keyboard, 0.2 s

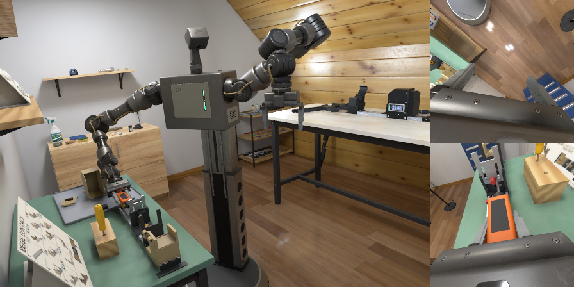R -482 600 1274, 49 45 -74, -83 0 -55, 42. L 214 244 1019, 0 100 0, 88 0 -47, 110. Base. Camera 1527, -2 27 96, 100 9 0

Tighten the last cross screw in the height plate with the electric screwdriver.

R> x8
